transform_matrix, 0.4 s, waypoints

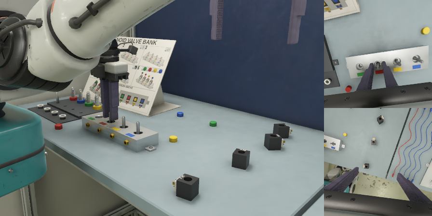R 360 -419 309, 0 0 -100, 0 -100 0, 128. L 451 48 46, 0 0 -100, -15 -99 0, 28. Base. Camera -188 -635 339, 77 58 -28, 60 -80 1
right matrix: 1.000 -0.001 -0.001 0.360 -0.001 -1.000 0.001 -0.419 -0.001 -0.001 -1.000 0.309; gripper: 0.128
left matrix: 0.989 -0.151 -0.002 0.451 -0.151 -0.989 0.003 0.048 -0.003 -0.002 -1.000 0.046; gripper: 0.028
base: 0.000 0.000 0.000

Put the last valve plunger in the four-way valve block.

left matrix: 0.989 -0.150 -0.001 0.457 -0.150 -0.989 -0.001 0.076 -0.001 0.001 -1.000 0.093; gripper: 0.031
